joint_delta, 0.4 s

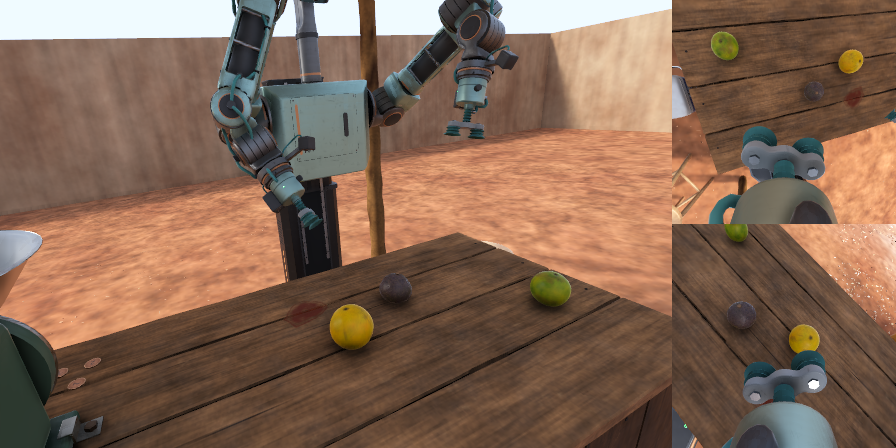R joints 141 -11 -24 132 -49 23 104, 518 -214 182, 61 31 -73, 77 -48 43, 40. L joints 132 23 60 93 56 -37 143, 566 102 306, 11 -27 -96, -42 -89 20, 40. Torso joints 678. Camera 1103 -429 397, -86 38 -33, 43 90 -8

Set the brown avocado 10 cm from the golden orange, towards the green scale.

R334515610455458729386500 L498502500503499503500500 T502
